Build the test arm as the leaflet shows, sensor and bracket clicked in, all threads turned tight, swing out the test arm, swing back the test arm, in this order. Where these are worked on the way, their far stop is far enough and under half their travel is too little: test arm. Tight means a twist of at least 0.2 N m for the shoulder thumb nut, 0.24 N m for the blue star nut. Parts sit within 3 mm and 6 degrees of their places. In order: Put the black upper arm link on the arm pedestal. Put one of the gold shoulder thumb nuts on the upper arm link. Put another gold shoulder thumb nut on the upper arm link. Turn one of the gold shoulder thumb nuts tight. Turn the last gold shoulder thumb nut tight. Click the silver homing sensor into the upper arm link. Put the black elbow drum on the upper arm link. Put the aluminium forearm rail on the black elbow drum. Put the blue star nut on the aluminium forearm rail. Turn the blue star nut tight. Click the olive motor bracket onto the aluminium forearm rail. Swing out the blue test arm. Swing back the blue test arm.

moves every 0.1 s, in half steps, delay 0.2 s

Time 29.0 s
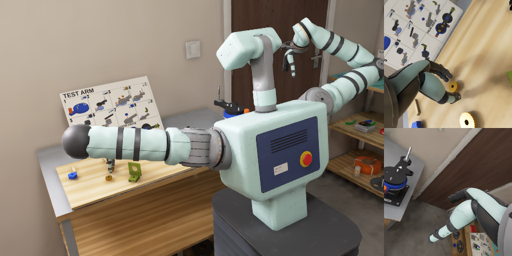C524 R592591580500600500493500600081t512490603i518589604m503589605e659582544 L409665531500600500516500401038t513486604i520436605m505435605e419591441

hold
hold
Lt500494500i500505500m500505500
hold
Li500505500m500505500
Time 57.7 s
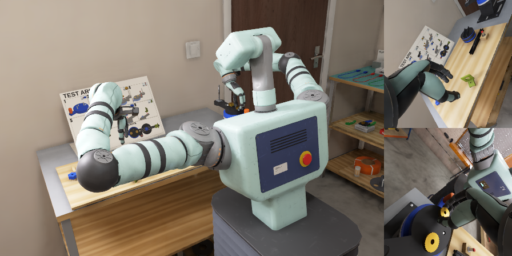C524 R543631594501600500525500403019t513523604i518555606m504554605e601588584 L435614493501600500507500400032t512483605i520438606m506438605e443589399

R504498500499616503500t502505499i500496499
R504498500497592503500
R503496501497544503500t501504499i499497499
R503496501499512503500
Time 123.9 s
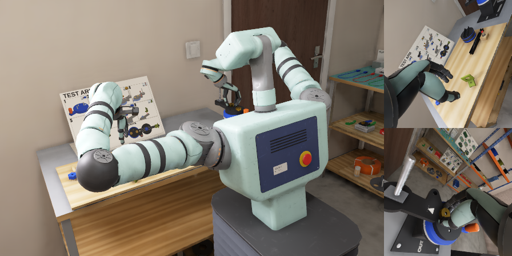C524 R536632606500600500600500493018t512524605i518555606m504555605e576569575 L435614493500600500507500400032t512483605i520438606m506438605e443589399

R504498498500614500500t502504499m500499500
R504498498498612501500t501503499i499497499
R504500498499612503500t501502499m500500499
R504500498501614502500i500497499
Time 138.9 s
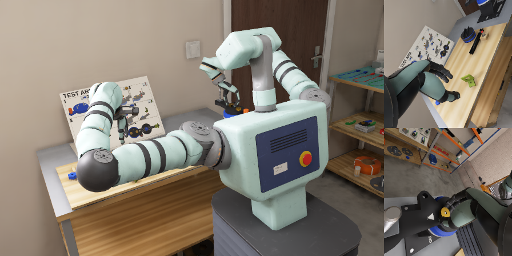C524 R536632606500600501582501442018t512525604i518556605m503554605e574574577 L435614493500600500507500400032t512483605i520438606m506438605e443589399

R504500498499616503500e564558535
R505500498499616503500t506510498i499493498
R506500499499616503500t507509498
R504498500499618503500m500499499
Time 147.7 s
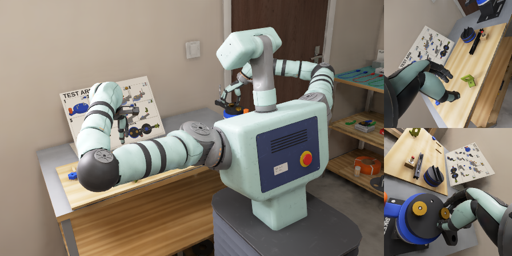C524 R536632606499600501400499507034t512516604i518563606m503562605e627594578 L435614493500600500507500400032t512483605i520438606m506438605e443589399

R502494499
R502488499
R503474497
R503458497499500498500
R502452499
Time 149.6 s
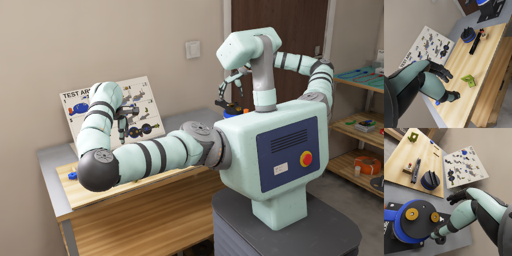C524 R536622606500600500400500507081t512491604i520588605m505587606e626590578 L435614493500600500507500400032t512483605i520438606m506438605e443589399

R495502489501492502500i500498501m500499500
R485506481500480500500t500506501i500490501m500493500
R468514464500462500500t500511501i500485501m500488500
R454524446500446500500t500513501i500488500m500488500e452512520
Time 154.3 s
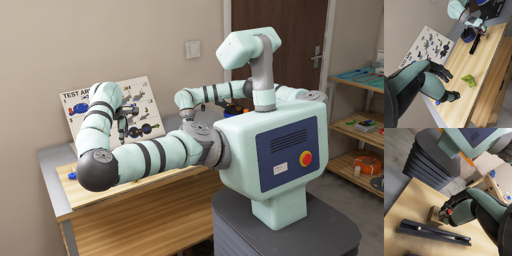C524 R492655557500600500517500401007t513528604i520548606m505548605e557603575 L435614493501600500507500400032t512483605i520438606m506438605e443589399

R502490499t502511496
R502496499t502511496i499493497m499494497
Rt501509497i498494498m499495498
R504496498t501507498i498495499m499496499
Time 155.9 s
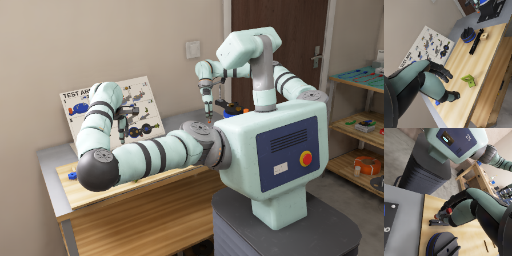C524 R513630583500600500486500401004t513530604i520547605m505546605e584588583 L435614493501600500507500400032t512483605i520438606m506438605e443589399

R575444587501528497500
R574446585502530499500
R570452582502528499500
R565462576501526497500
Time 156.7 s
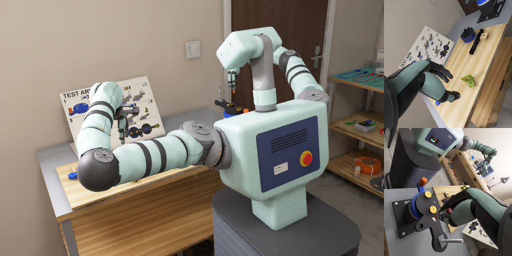C524 R542613617500600499449499414004t513530604i520547605m506546605e594582582 L435614493500600500507500400032t512483605i520438606m506438605e443589399

R504538498500500500500
R502524499
R501510497i498494498m500497498
hold
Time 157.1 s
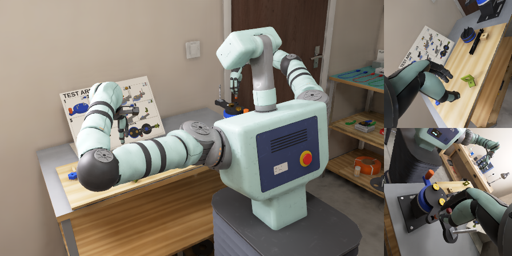C524 R543623619500600499447499415005t513530604i520548606m505546605e596586584 L435614493500600500507500400032t512483605i520438606m506438605e443589399

hold
hold
R504500498496500500500t501509497
R502504499491500500500
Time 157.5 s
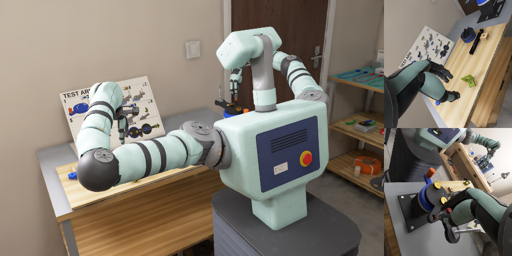C524 R543623619500600499447500415005t514530604i520548606m505546604e596586584 L435614493500600500507500400032t512483605i520438606m506438605e443589399

R502508499491500500500i499494497
R501508497
R501504497498500501500
hold
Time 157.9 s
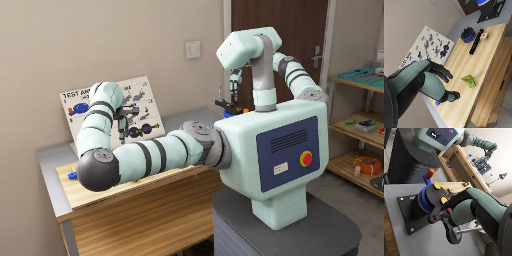C524 R543625619500600494447495415004t513530604i520547605m505546604e594588584 L435614493501600500507500400032t512483605i520438606m506438605e443589399

hold
Rt501510497
Ri499493498
R503498497503500501500
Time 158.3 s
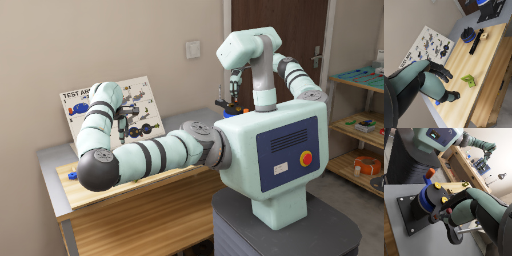C524 R543625619500600493447494415004t513530604i520548605m505546605e593588584 L435614493500600500507500400032t512483605i520438606m506438605e443589399

R502498495504500505500
R504500494504500505500i498493497m500496498
R505502496502500505500t501510496
R503506497t501511496
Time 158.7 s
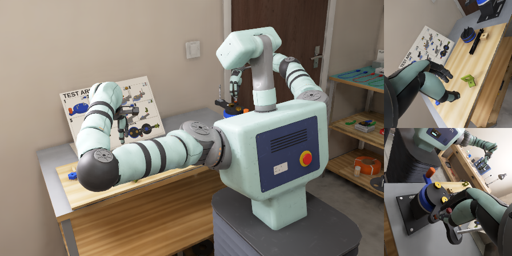C524 R543626619498600496447496415004t513530604i521547605m505546605e596588584 L435614493501600500507500400032t512483605i520438606m506438605e443589399

R504510498i498493497
R502512499
R501510497
R503508497
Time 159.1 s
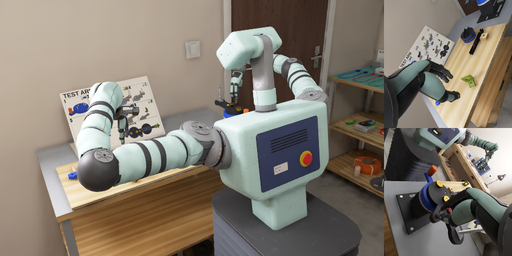C524 R543628619497600496447495415004t513531604i520547605m505546605e598590584 L435614493501600500507500400032t512483605i520438606m506438605e443589399

R503506497
hold
hold
hold
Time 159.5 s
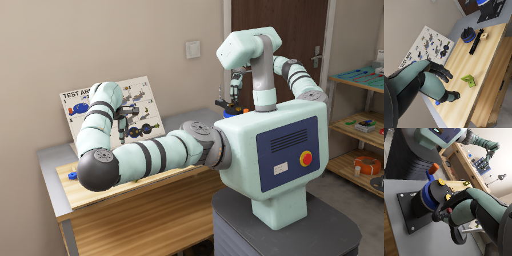C524 R543630619497600496447495415004t513531604i520547605m505546605e598590584 L435614493500600500507500400032t512483605i520438606m506438605e443589399

R504500498t502515494i498490496m500494497
R504502498t502516494
R501504497m499493497
R503506497t502514495m499494498
R503508497t501510496i497493497m500496498
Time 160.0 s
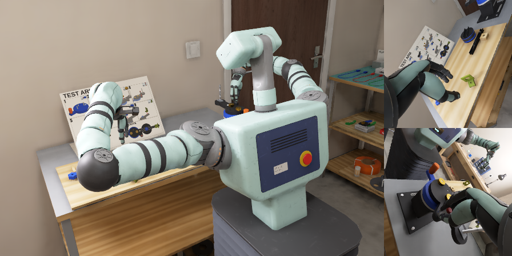C524 R543631619497600496447495415003t513531604i521547605m505546605e598591585 L435614493501600500507500400032t512483605i520438606m506438605e443589399

R503512497t502512496i497492497m500496498
R504514498t502515495m500495498
Rt503517494i498492497m500495498
R502514499501500497500t502517494m500494497
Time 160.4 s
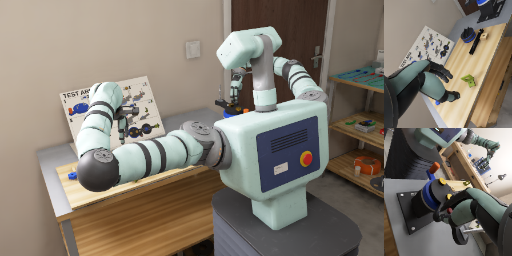C524 R543632619496600496447495415003t513530604i520546604m505545604e598591585 L435614493501600500507500400032t512483605i520438606m506438605e443589399

Rt502517493
hold
R504514500500500500500
R504512500
R504510500
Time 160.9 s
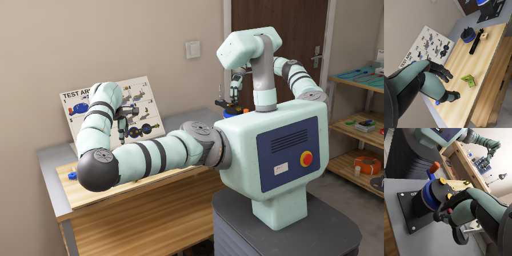C524 R543632619497600497447495415003t513530604i520546604m505545604e598591585 L435614493501600500507500400032t512483605i520438606m506438605e443589399

R503508501
R502502499
R504496498
R504494498
R504492498
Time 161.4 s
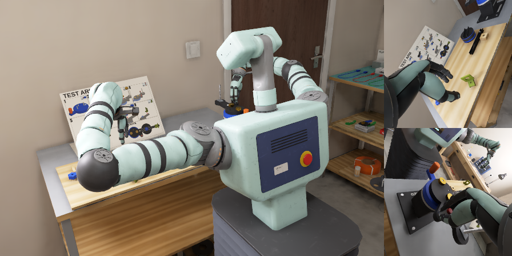C524 R543631619497600496447495415003t513530604i520546605m505546604e598591585 L435614493501600500507500400032t512483605i520438606m506438605e443589399

R503492497t501510497i499494498m500495497
Rt501512496i498492497m500493496
R503492497t501514495
Rt502516494i498491496m499492495
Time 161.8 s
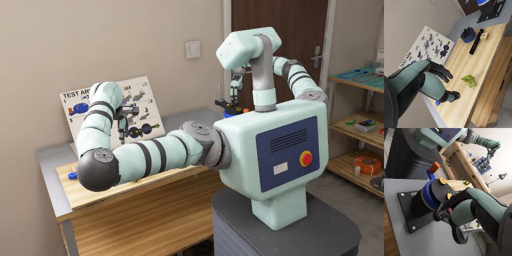C524 R543631619497600497447495415004t513531604i520547605m505546605e598591584 L435614493500600500507500400032t512483605i520438606m506438605e443589399

Rt501512496i498493497m499494497
Rt500504499i499497499m500498499
Rt500499500i500501500m501501500
Rt500498500i500501500m501502500
Rt500498500i500502500m500502500
Rt500498500i500502500m500502500
Rt500495500i500506500m500507500
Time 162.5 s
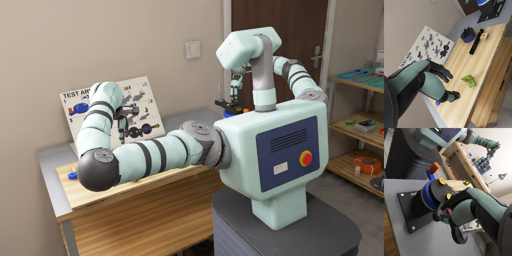C524 R543630619497600497447496415009t513528604i520549605m506549605e598590584 L435614493500600500507500400032t512483605i520438606m506438605e443589399

Rt500489500i500511500m500512500
Rt500484500i500515500m500516500
Rt500486500i500515500m500514500
hold
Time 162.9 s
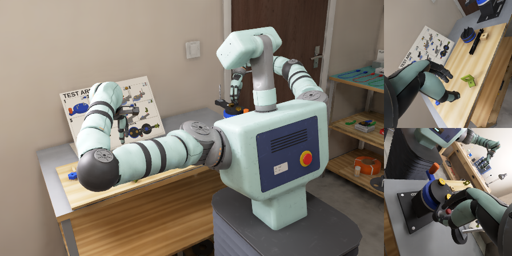C524 R543631619497600497447495415024t513521604i520557605m506558605e598591584 L435614493500600500507500400032t512483605i520438606m506438605e443589399

hold
hold
hold
hold
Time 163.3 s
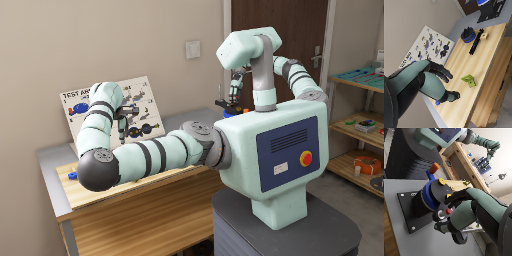C524 R543631619497600497447495415048t513509604i520570605m506569605e598591584 L435614493500600500507500400032t512483605i520438606m506438605e443589399

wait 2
R501496497
R501492497
R503478497
R503460497
R501436497
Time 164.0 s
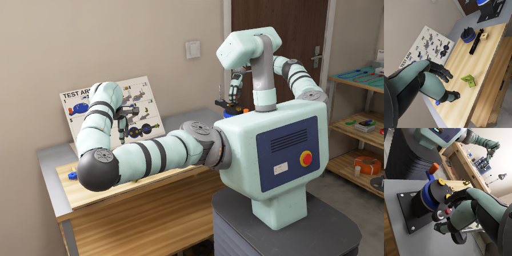C524 R543628619497600497447495415048t513509604i520570605m506569605e598590584 L435614493500600500507500400032t512483605i520438606m506438605e443589399

R501418497
R501408497
R501412497
R503432497
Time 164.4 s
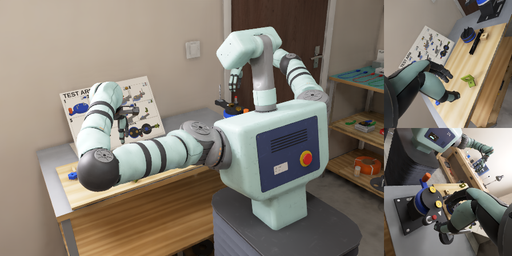C524 R543612619497600497447495415048t513509604i520570605m506569605e593581582 L435614493500600500507500400032t512483605i520438606m506438605e443589399

R503458497
R503480497
hold
R503498497
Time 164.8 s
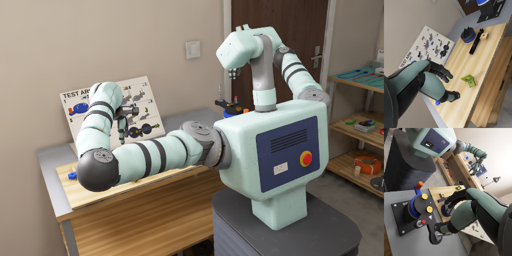C524 R543602619497600497447495415048t513509604i520570605m506569605e588576580 L435614493501600500507500400032t512483605i520438606m506438605e443589399

hold
B501501500
B507507501
B518517502
B528526503
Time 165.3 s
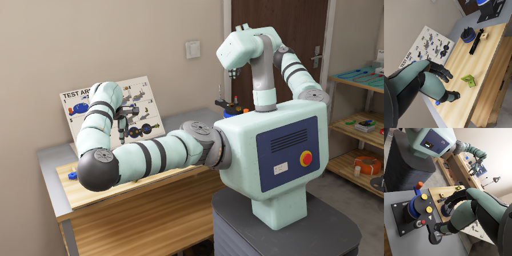C524 R542602619496600497447495415048t513509604i520570605m506569605e585576581 L434613493500600500507500400032t512483605i520438606m506438605e441589399

B532530503
B530528503
B522521502
hold
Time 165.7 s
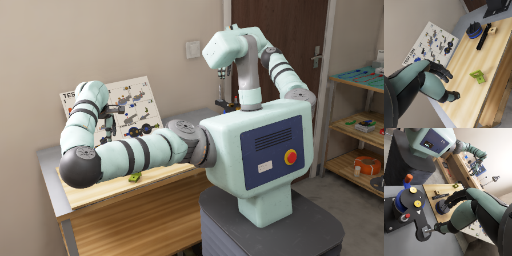C524 R524603624497600496448496415048t513509604i520570605m506569605e567576586 L417615498501600500508500400032t512483605i520438606m506438605e425589404

hold
hold
hold
hold
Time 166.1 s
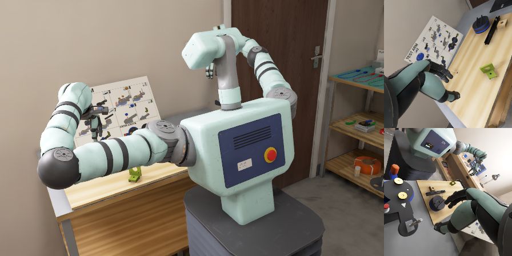C524 R521601625497600497448496415048t513509604i520570605m506569605e566576587 L414614498500600500508500400032t512483605i520438606m506438605e422589404

hold
hold
hold
hold
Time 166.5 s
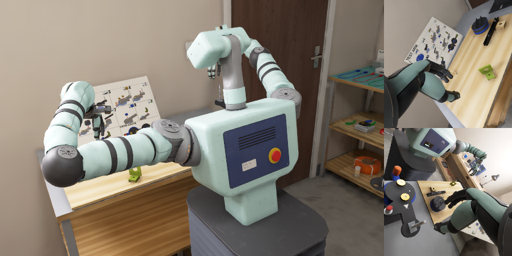C524 R519602626497600496448496415048t513509604i520570605m506569605e564576587 L412615499501600500508500400032t512483605i520438606m506438605e422589404

hold
R493508490500492500500
R482520480500482500500
R468536464502466499500
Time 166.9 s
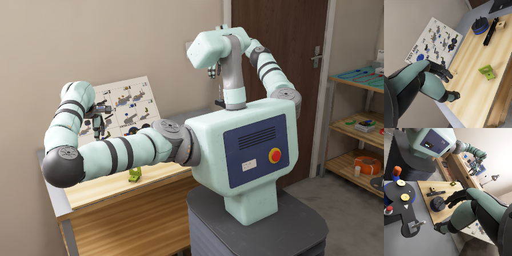C524 R520602625497600497449496414048t513509604i520570605m506569605e564576587 L414614498500600500508500400032t512483605i520438606m506438605e422589404

R457550449502452499500
R444564435502440499500
R436572428502432499500
R436576426502428499500
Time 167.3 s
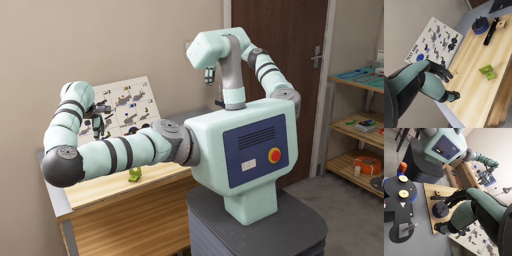C524 R511612617499600497476497403048t513509604i520570605m506569605e560579587 L413614498500600500508500400032t512483605i520438606m506438605e422589404

R434578427503428501500
R434576427501428502500
R438574427501428502500
R443566434503436501500
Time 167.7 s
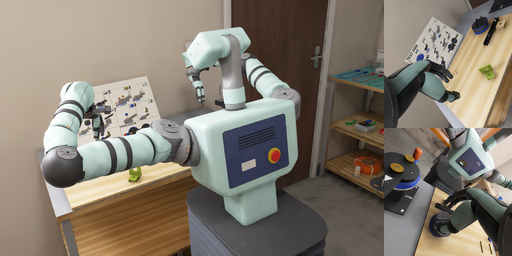C524 R496629601500600498531498405048t513509604i520570605m506569605e544584584 L413614498501600500508500400032t512483605i520438606m506438605e422589404

R453556445503446501500
R467538460502462504500
R482522475501478502500
R495508489501490502500
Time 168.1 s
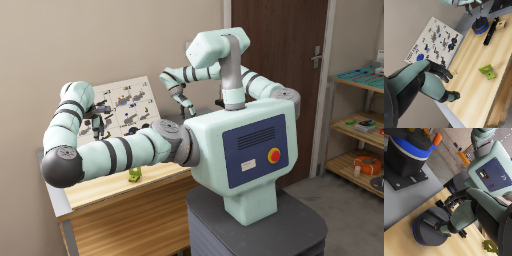C524 R483644587501600500572499430048t513509604i520570605m506569605e531588578 L413614498501600500508500400032t512483605i520438606m506438605e422589404

hold
hold
hold
R504504498
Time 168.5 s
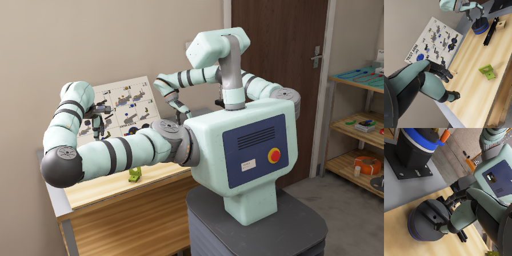C524 R482646586500600500575500434048t513509604i520570605m506569605e529589577 L413614498500600500508500400032t512483605i520438606m506438605e422589404

R504512498
R504522498
R504530500
R504524500
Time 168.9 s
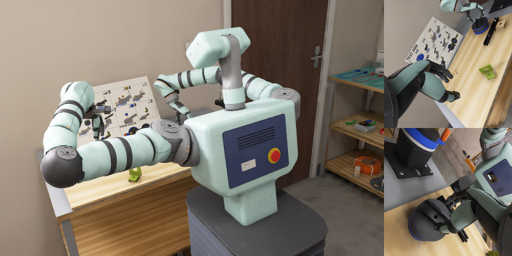C524 R481648586500600500575500433048t513509604i520570605m506569605e529591577 L413614498501600500508500400032t512483605i520438606m506438605e422589404

R504514498
hold
hold
hold
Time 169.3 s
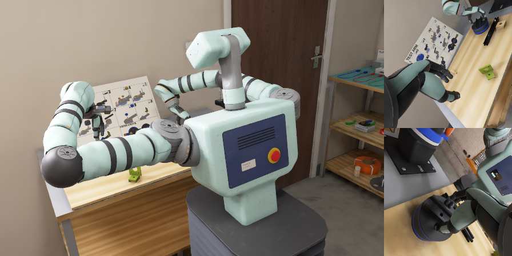C524 R482653586500600500575500433048t513509604i520570605m506569605e529594578 L413614498501600500508500400032t512483605i520438606m506438605e422589404

Rt500506500i500495500m500495500
hold
Ri500495500m500495500
Rt500504500i500495500m500495500
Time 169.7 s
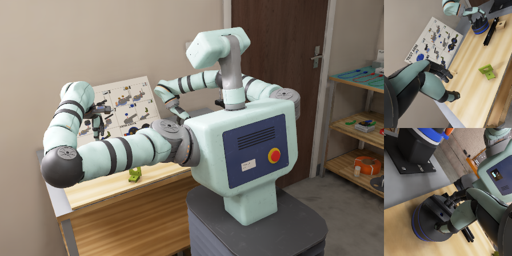C524 R482653586500600500575500433041t513513604i520566605m506566605e529594578 L413614498501600500508500400032t512483605i520438606m506438605e422589404

Rt500504500i500495500m500495500
Ri500495500m500495500
Rt500504500i500495500m499500500
Rt500505499i499497499m499497499
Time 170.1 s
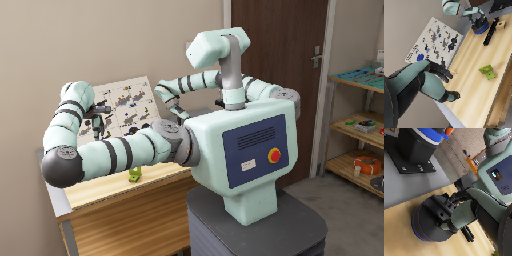C524 R482653586500600500575500433030t513518604i520560605m505561605e529594578 L413614498501600500508500400032t512483605i520438606m506438605e422589404

Rt501515497i499493498m499492497
Rt502524493i498488497m500488496
R504494498t503525492i498487497m500487496
R504488498t503526491i498486496m500486495
R504472500500502500500
R507452501500504500500
R514432507500514500500
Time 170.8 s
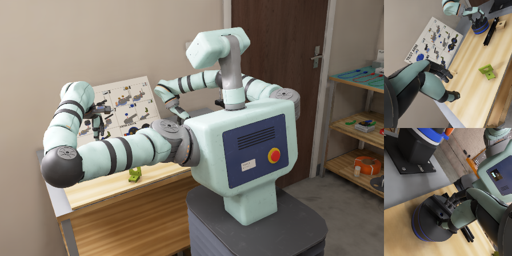C524 R482652586500600500574500433029t513519604i520560605m506560605e529592578 L413614498501600500508500400032t512483605i520438606m506438605e422589404

R528414518500530500500
R543406536500548500500
R557406549500566500500
R566406558500578500500
